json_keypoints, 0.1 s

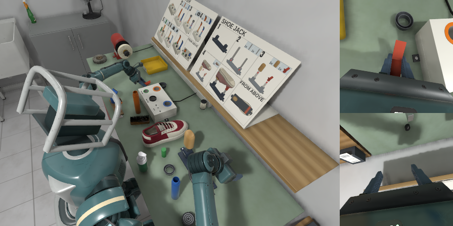R 482 -246 1083, 72 0 -70, 0 100 0, 78. L 489 641 827, 55 -21 -81, -35 -94 1, 23. Base. Camera 118 -472 1749, 32 61 -72, 89 -46 0
{"right": {"points": [396.1, -246.8, 1166.8, 482.5, -295.5, 1083.3, 482.2, -197.1, 1083.5]}, "left": {"points": [423.1, 666.4, 924.2, 481.2, 620.9, 827.1, 496.3, 661.6, 826.8]}, "base": [0.0, 0.0, 0.000]}

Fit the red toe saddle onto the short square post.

{"right": {"points": [396.1, -246.8, 1166.7, 482.5, -295.6, 1083.1, 482.2, -197.2, 1083.4]}, "left": {"points": [423.1, 666.3, 934.7, 485.1, 631.7, 837.5, 492.3, 650.8, 837.4]}}
